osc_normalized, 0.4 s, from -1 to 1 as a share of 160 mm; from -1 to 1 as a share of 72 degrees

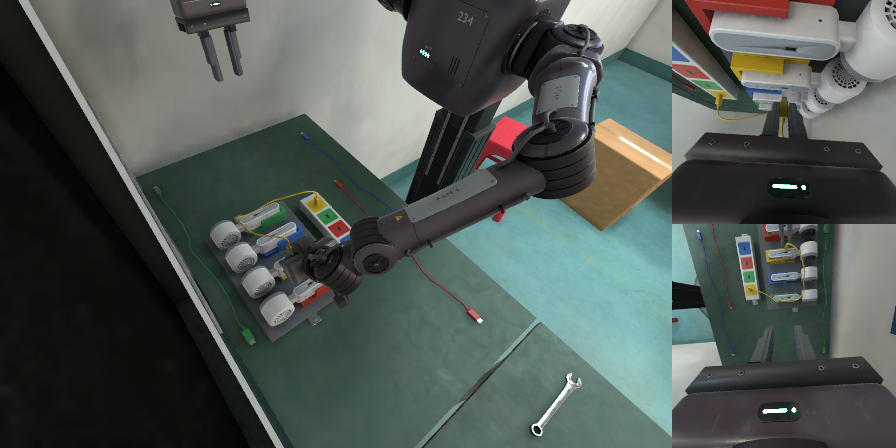R 595 -133 403, 0 22 -97, 100 0 0, 29. L 617 99 98, 0 -74 -68, 100 0 0, 11. Base. Camera 826 454 734, -42 -45 -79, -79 61 7

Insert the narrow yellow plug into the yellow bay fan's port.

[0.001, 0.003, 0.000, 0.000, 0.000, 0.000, 0.47, -0.004, 0.000, -0.111, -0.020, 0.003, -0.001, 1.00, 0.000, 0.000, 0.000]
